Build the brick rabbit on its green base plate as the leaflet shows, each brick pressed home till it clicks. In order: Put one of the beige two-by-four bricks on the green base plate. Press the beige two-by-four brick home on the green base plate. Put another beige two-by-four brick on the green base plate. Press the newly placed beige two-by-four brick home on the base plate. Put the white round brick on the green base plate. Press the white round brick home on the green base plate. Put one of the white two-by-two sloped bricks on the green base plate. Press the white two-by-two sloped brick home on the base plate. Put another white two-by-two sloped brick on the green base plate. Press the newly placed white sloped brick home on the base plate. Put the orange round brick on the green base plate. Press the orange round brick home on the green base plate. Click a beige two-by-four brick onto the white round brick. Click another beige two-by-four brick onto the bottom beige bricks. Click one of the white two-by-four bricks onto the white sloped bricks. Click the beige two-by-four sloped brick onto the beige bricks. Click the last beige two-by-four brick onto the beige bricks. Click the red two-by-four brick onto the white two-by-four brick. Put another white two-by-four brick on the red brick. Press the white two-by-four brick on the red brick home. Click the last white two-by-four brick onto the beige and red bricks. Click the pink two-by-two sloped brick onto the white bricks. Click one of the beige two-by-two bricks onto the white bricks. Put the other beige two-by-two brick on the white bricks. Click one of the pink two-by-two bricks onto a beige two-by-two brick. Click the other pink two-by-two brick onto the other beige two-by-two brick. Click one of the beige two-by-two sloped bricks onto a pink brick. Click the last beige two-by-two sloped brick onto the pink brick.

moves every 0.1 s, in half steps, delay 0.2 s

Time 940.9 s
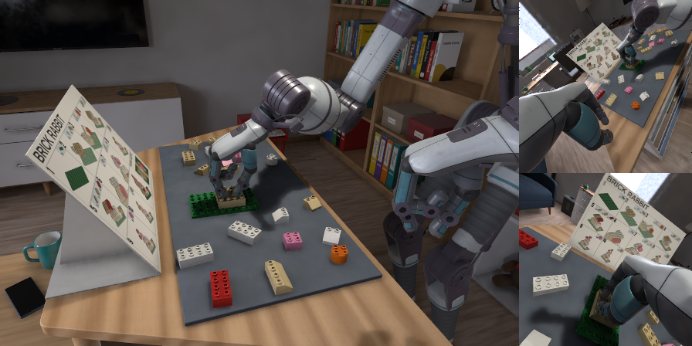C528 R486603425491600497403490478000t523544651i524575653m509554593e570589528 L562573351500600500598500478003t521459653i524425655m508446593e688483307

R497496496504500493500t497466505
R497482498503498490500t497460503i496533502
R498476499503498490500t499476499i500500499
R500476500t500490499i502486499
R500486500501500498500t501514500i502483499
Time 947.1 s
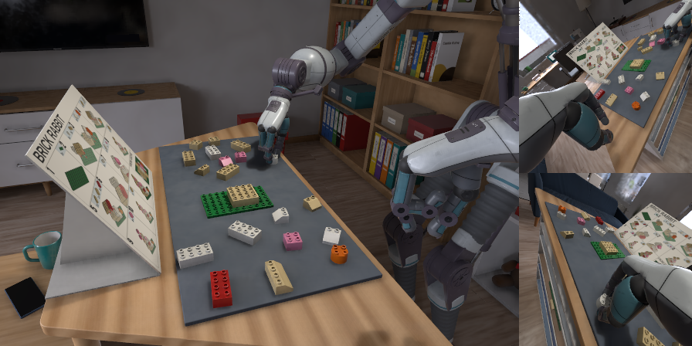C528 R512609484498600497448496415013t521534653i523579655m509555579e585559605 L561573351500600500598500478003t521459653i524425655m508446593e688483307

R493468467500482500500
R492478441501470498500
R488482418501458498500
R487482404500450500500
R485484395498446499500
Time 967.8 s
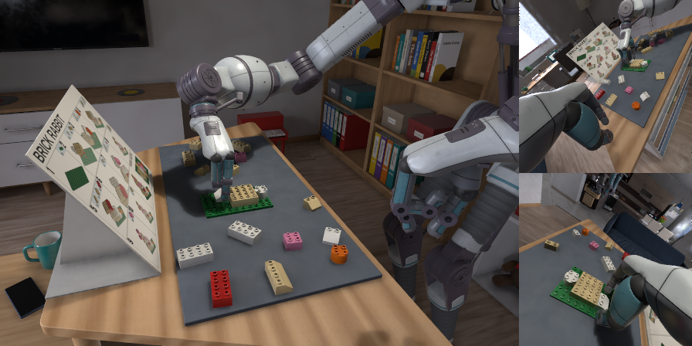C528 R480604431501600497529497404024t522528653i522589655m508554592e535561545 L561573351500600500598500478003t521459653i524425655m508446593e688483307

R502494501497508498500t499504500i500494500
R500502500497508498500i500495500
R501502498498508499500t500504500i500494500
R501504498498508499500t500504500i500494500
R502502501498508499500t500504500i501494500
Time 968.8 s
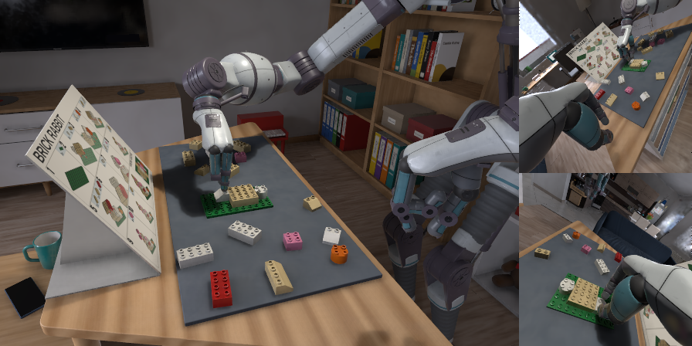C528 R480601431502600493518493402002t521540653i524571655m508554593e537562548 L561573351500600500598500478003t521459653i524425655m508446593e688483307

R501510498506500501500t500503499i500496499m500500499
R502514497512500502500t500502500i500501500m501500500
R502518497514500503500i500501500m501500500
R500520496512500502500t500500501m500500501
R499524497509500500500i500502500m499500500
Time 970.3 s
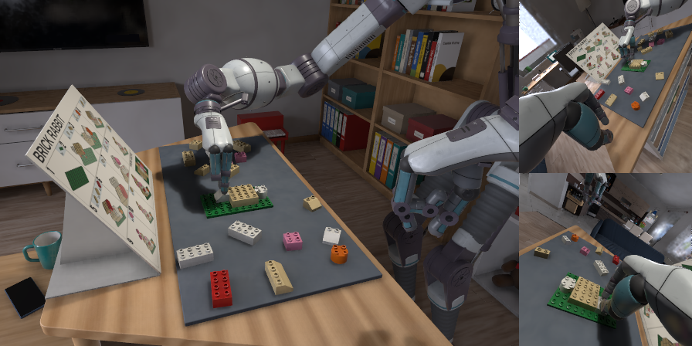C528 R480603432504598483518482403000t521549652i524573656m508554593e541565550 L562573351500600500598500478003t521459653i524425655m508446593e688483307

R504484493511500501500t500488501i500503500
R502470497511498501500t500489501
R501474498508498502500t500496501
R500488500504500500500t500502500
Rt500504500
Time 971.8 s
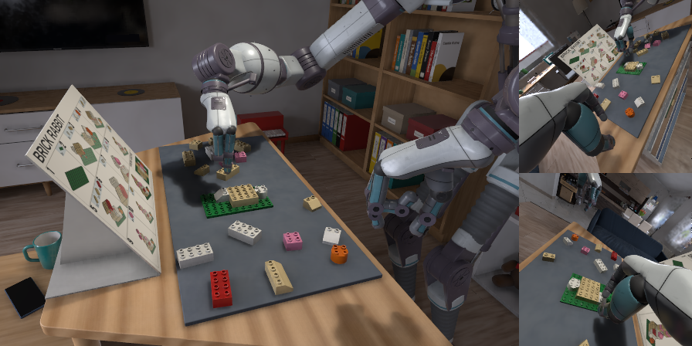C528 R483593446501600493506493400004t521540653i524575655m508554593e543560567 L555581365499600501597501474024t521473653i522412655m508446593e677502307

R514474606502524501500 L459554587501506503500
R517478605501524498500 L462554584501506503500
R515476605503524499500 L466546573499506502500
R516476603503524499500 L470540561499506502500
R515476605504526497500 L477532545
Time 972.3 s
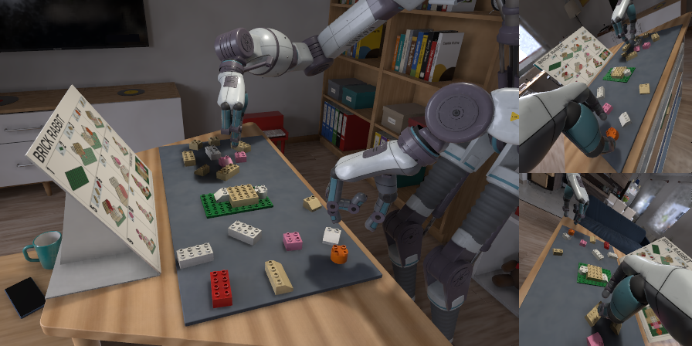C528 R487587472499600494485494401004t521540653i524575655m508554593e555552593 L544595386498600501595503469025t521474653i522411655m508446593e662527312

R517478605504526497500 L485526531
R517476605503524499500 L493516517
R518478604503524499500
R515478597503524499500
R514480590503522499500
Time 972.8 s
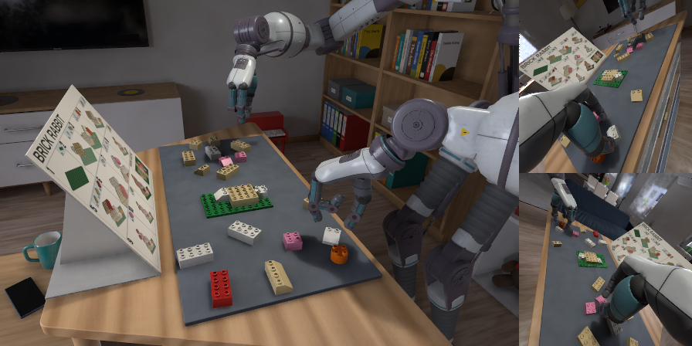C528 R491581496499600497465496406004t521540653i524575655m508554593e566538612 L540601395497600501595503468025t521474653i522411655m508446593e656535316

R510484572501516498500
R506490547501510498500
R504494530501506498500
R503494524503506499500
R503494524502506501500e502436517
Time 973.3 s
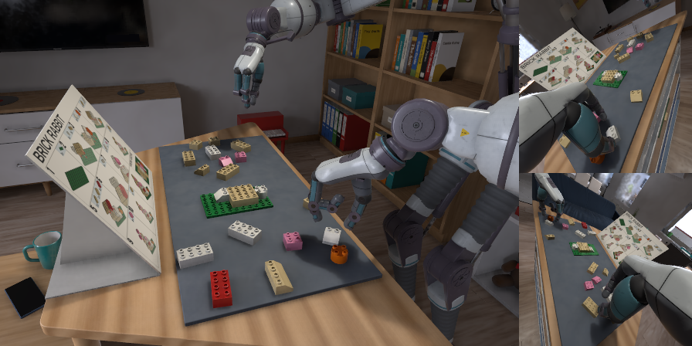C528 R494577516499600498450497413004t521540653i524575655m508554593e577515628 L540601395497600501595503468025t521474653i522411655m508446593e657535316

R505496524500506500500e497422517
R504494525500506500500e502426517
R504496525501506498500e509458512
R504492530501508498500e531508510
R505490540501510498500
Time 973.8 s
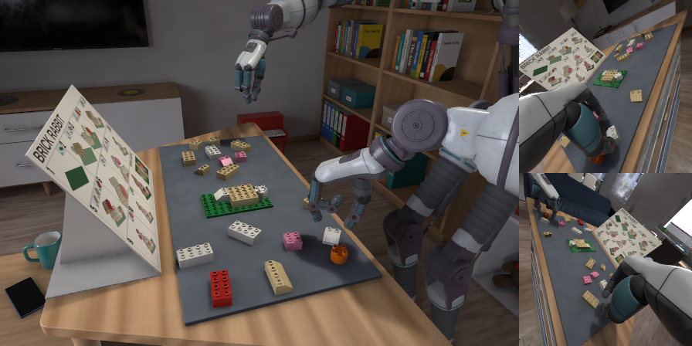C528 R495575522499600498446498416004t521540653i524575655m508554593e578499633 L540602395497600501595503468025t521474653i522411655m508446593e657535316

R508492548503510499500e566580505
R507490545503510499500e558566503
R506492535503508499500
R504496521
hold
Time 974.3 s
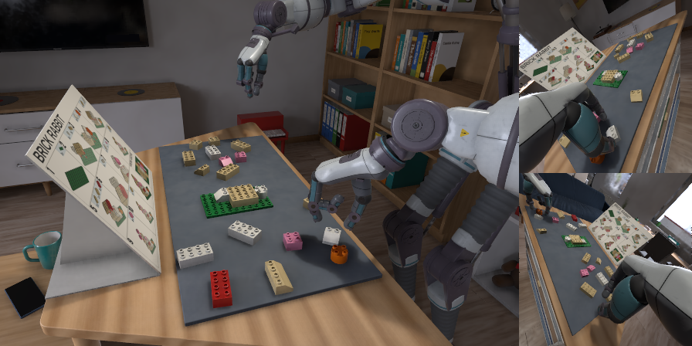C528 R496573531500600499439499421004t521540653i524575655m508554593e590510634 L540601395497600501595503468025t521474653i522411655m508446593e657535316

hold
hold
hold
L501512498502504501500
L502526497502506501500
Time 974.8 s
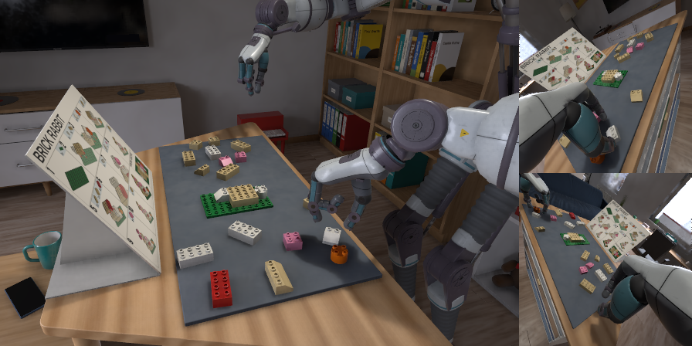C528 R497573534500600500438500422004t521540653i524575655m508554593e593512634 L540601395497600501595503468025t521474653i522411655m508446593e657535316

L503534495500506500500
L499532497
L498526499
L500518500
hold
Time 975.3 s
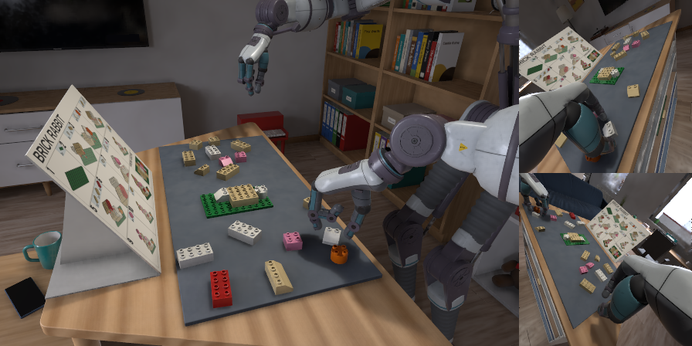C528 R497573534500600500438500422004t521540653i524575655m508554593e593512634 L540608394497600501593503464025t521474653i522411655m508446593e657537317

hold
hold
Lt500495500i500504500
Lt500493500i500506500
Li500506500
Lt500495500i500506500
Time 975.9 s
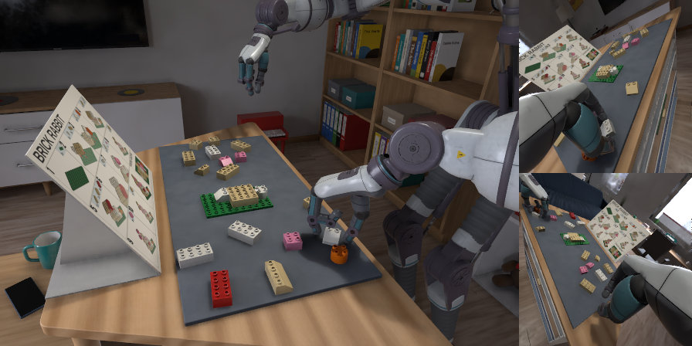C528 R497573534500600500438500422004t521540653i524575655m508554593e593512634 L540609394497600501593504464024t521473653i522411655m508446593e657537317

Lt500496500i501506500
Lt500500499i500502500
Lt501493498i502509498m500500498
Lt501484496i502516495m501501496
Lt502479494i503521493
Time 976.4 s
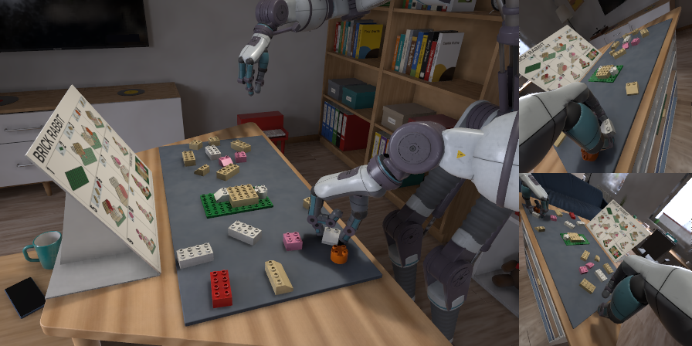C528 R497573534500600500438500422004t521540653i524575655m508554593e593512634 L540609394497600501593504464015t521467653i523418655m508446593e657537317

Lm500500496
Lt502478494i503520494m500500496
Lm500500496
Lt503479494m500500496
hold
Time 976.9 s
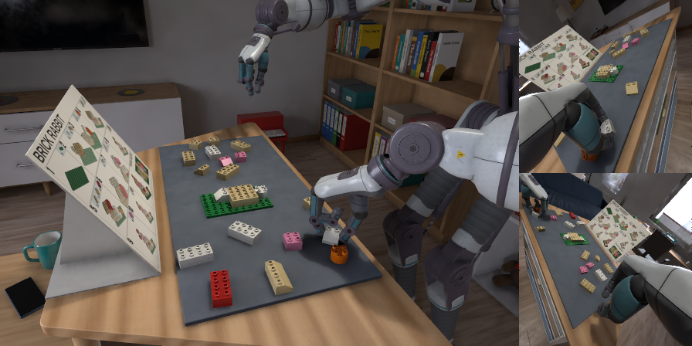C528 R497573534500600500438500422004t521540653i524575655m508554593e593512634 L540609394497600501593503464012t521466653i523420655m509446587e657537317

Lm500500496
L499498502
L497486501m500499497
L492472502500502500500
L472466510500510500500e467488493
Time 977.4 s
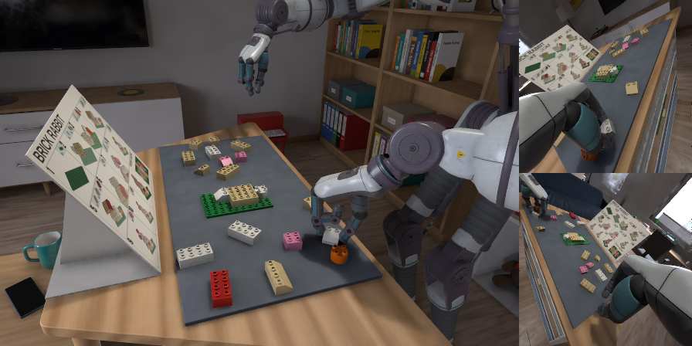C528 R497573534500600500438500422004t521540653i524575655m508554593e593512634 L540609394497600501593503464012t521466653i523420655m509446581e657537317

L450470520500520500500m500499498
L426474530500528500500
L412476536500534500500
L402480537500538500500
L398484539500540500500
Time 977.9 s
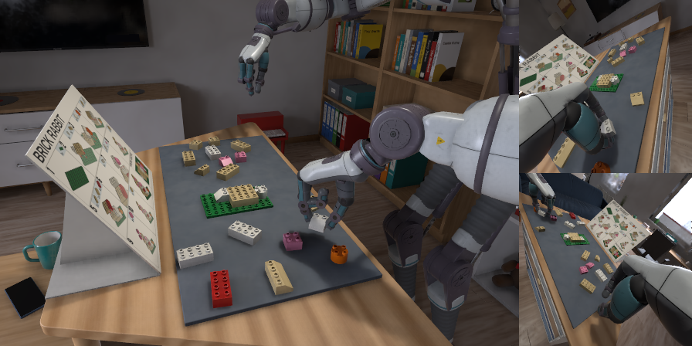C528 R497572534500600500438500422004t521540653i524575655m508554593e593512635 L531602398497600502588504453013t521466653i523420655m509445579e647536317

L397490541502538501500
L399492542502538501500
L400494540500540500500
L398494539500540500500
L401496539500538500500
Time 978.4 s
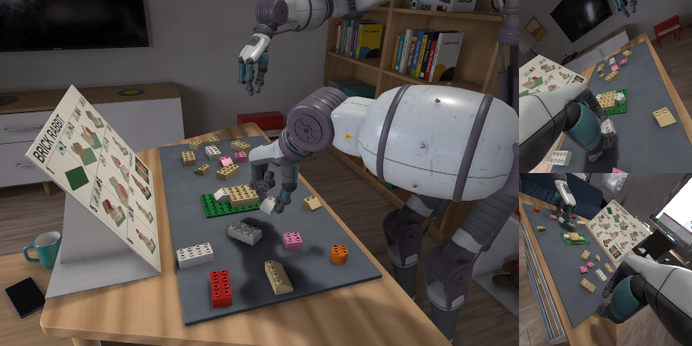C528 R497573534500600500438500422004t521540653i524575655m508554593e593512634 L503599409498600503565504424013t521465653i523420655m509445578e612539328

L406500537500536500500
L420508533499530502500
L434518528499524502500
L458526518499516502500
L475526509499510502500
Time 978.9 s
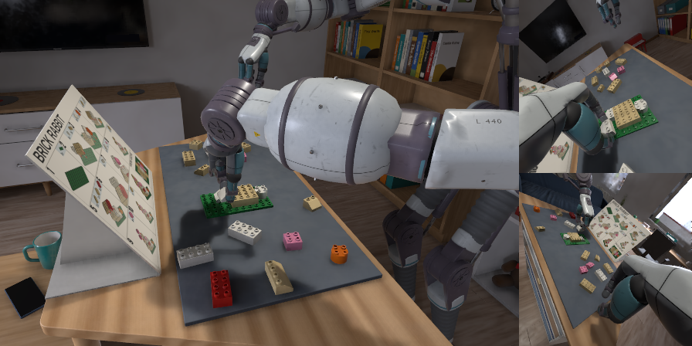C528 R497573534500600500438500422004t521540653i524575655m508554593e593512635 L480599418499600504539504408013t521465653i523420655m509445578e587540345

L490518501
hold
hold
R500500500
hold
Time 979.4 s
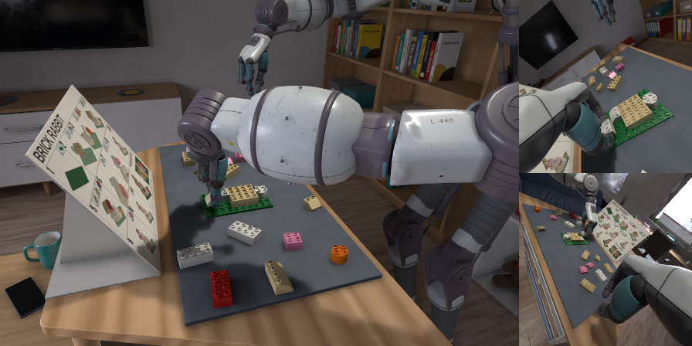C528 R497573534500600500438500422004t521540653i524575655m508554593e593512634 L476604420499600504533504406013t521465653i523420655m509445578e583541349

L500506500t504475493i504523492e499496497
L503514499i504524492
L503518499t504474492
L503516499
L500508500t502487497i502513497
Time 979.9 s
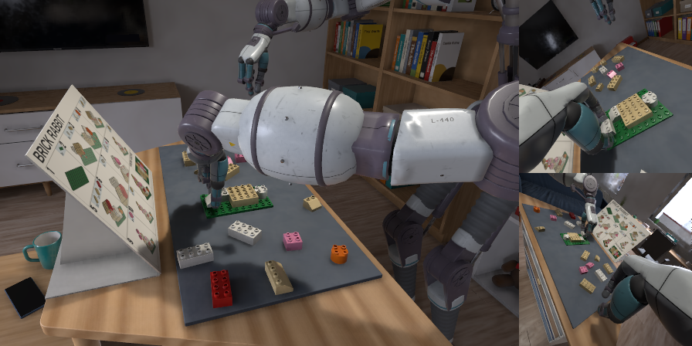C528 R497573534500600500438500422004t521540653i524575655m508554593e593512634 L476605420499600503533504406013t521465653i523420655m509445578e584542349

Lt500501500i500501500
Li500499500
hold
Lt500500499i500499500
Lt500501500
Lt500505500i499495500m500500501
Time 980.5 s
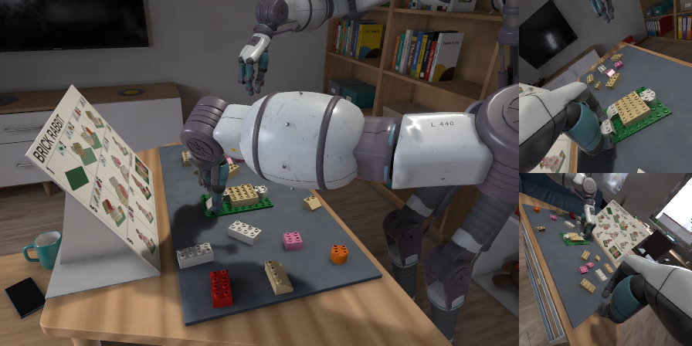C528 R497573534500600500438500422004t521540653i524575655m508554593e593512634 L476607420499600503533504406016t521468653i523417655m509445578e584542349

Lt500507500i499493499m500501507
Lt500505500m500502509
Lt500501500i500498500m500502509
L496498500500494500500m500500507
L490498497500480500500m500499505
L486498492500468500500m500499503
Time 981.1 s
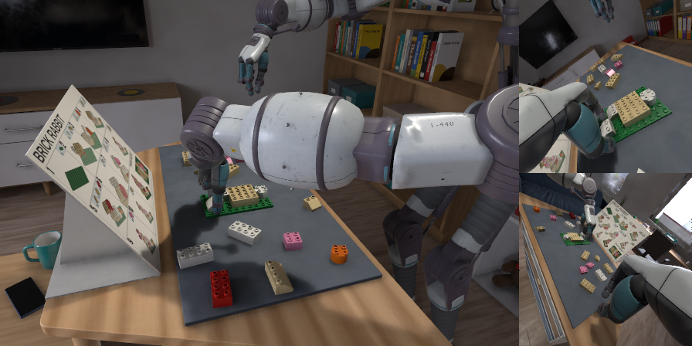C528 R497573534500600500438500422004t521540653i524575655m508554593e593512634 L476607420499600503533504406024t521473653i522411655m509447588e584542349

L487498490500462500500
L489498491500462500500m500500501
L491500491500462500500e520498481
L495502488500460500500t500497500i500504500
L498500487499458502500t500494500i500505500
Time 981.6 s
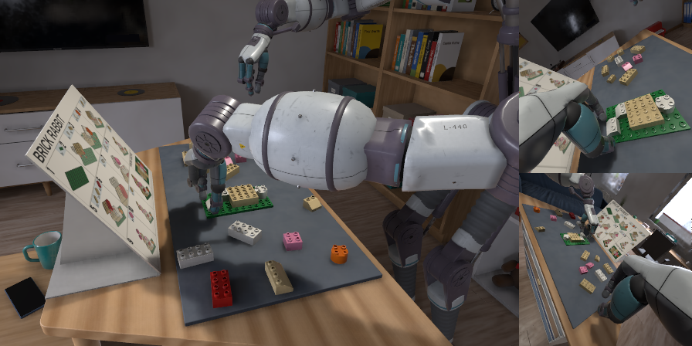C528 R497573534500600500438500422004t521540653i524575655m508554593e593512634 L473606418499600503561503421024t521473653i522411655m509446592e588542346

L502500492501460503500t500491500i500505500
L504500493501462503500t500497500i501505500
L506500494501462503500t500497500i501505500
L507500499499464502500t500498500i501504500
L510502503499472502500t501495499i501506499m500500499
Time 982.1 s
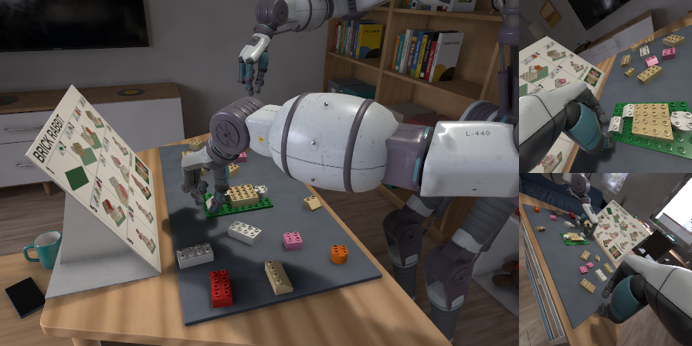C528 R497572534500600500438500422004t521540653i524575655m508554593e593513634 L473606415497600503583504444014t521466653i523418655m509446593e593544343

L513500505500480500500t500501500i500501500m499500500
L517502507500490500500t500501500
L520500509500496500500t500494499i500507498m500500499e513502493
L526502510t500500501i499500500m500500501e514500492
L525500509t500499500i500501500
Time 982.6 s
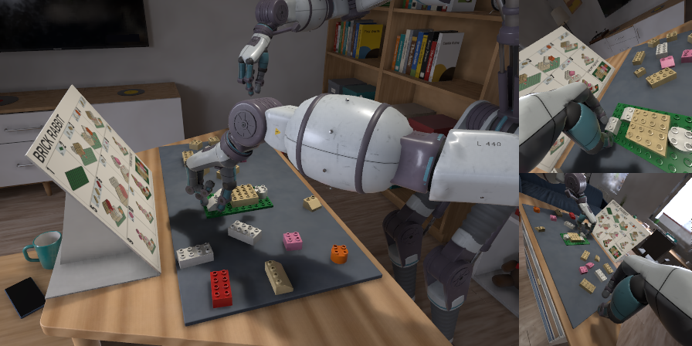C528 R497573534500600500438500422004t521540653i524575655m508554593e593513634 L476606416496600502592504461010t522464653i524422655m508446592e597548343

L522502510500500500500t500497500i500502500m500500498
L516502509t500501500i500497500m500499500
L508500507
L500500504i499495501
L496500507m500500501
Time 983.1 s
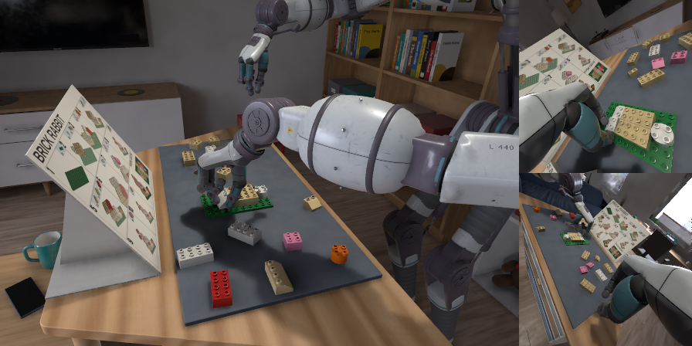C528 R497573534500600500438500422004t521540653i524575655m508554593e593512634 L481607419496600502592505461006t522461653i524423654m508446592e601549342

L495500509i500500501
L499500506i500501500
L505500503t500499500
hold
L504500500
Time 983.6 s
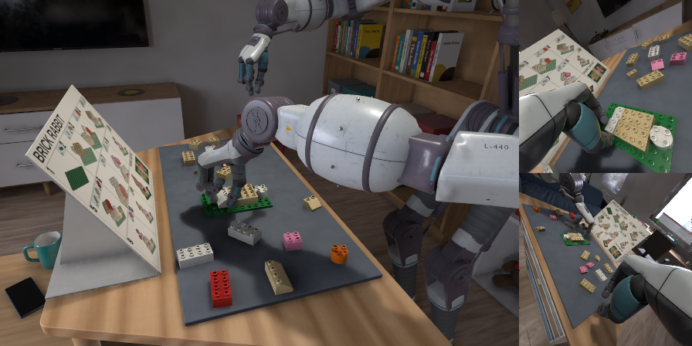C528 R497573534500600500438500422004t521540653i524575655m508554593e593512634 L481607420496600502592504461010t521463653i523421655m508445593e600549342

hold
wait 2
L493494496500506500500
L486484492500512500500i500501499
L487474495500522500500
L496470503500530500500t500499500i500502500
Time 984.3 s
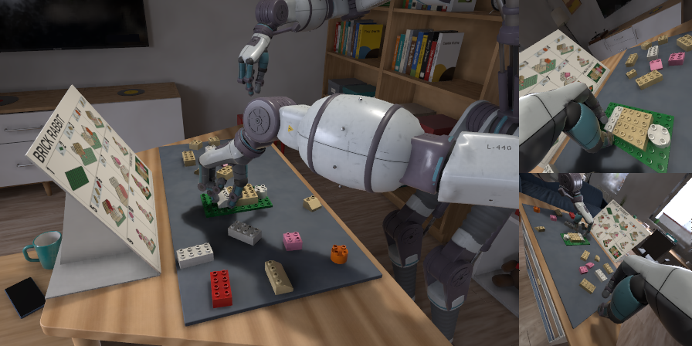C528 R497573534500600500438500422004t521540653i524575655m508554593e593512634 L481606420496600502591504460009t521463653i523420655m508445593e600549342

L507474513502532501500t500496500i500503501
L513482518502530501500t500496500
L514494519503530502500t500496500i501505500
L508500514503530502500t500496500i501506500
L505506507504530500500t500496500e489488499
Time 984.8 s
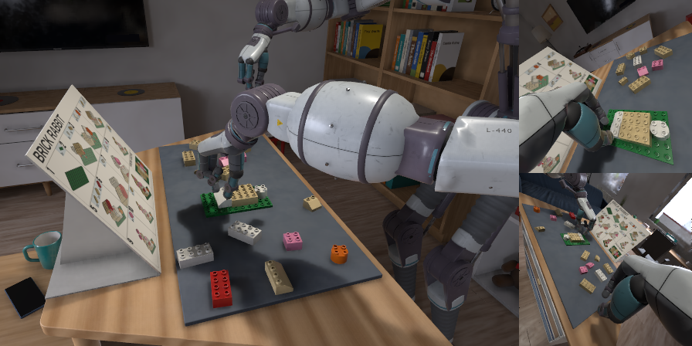C528 R497573534500600500438500422004t521540653i524575655m508554593e593512634 L481600422496600503580505440005t521460653i524424655m508445593e597543340

L501506503503526499500t500498499i500503499e486488501
L498508499499516497500t501492498i502510497m500500497
L499510502496506495500t500499500i500499500m500501500
L498514503493502492500t500497499i500503499m500500499
L497518505490500490500i500502499m500500497
